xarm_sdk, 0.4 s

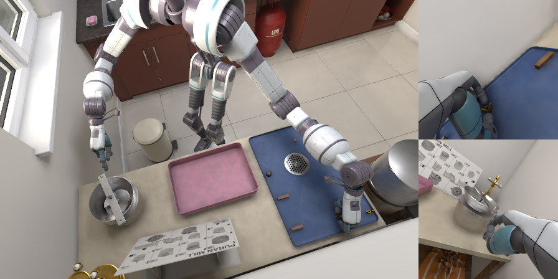R 656 -118 102, 22 14 -97, 83 50 26, 0, tips 45 96 117, 40 136 150, 8 50 80. L 304 939 4, 0 0 -100, -79 -61 0, 13, tips 24 -34 133, 26 -82 134, 8 -54 92. Base. Camera 752 675 1113, -37 -35 -86, -56 83 -9
right.set_servo_cartesian([655.6, -118.4, 101.9, 165.1, -0.2, 121.3])
right.set_gripper_position(0)
right.move_thumb(44.8, 96.1, 117.4)
right.move_index(40.2, 136.4, 149.5)
right.move_middle(7.8, 50.1, 80.4)
left.set_servo_cartesian([304.3, 938.9, 3.8, 179.8, 0.2, -52.4])
left.set_gripper_position(93)
left.move_thumb(24.5, -34.4, 132.8)
left.move_index(25.9, -81.5, 134.4)
left.move_middle(8.4, -54.3, 92.4)
base.move(0.0, 0.0, 0.0)

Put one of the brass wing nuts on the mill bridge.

right.set_servo_cartesian([655.7, -118.2, 101.9, 165.1, -0.2, 121.3])
right.move_thumb(44.8, 95.9, 117.5)
right.move_index(40.3, 135.7, 149.1)
right.move_middle(7.8, 50.1, 80.3)
left.set_servo_cartesian([304.1, 938.7, 2.2, 179.7, 0.2, -52.4])
left.set_gripper_position(48)
left.move_thumb(23.9, -39.0, 133.6)
left.move_index(26.4, -76.5, 135.7)
left.move_middle(8.5, -54.3, 93.1)
base.move(0.1, -0.1, 0.0)
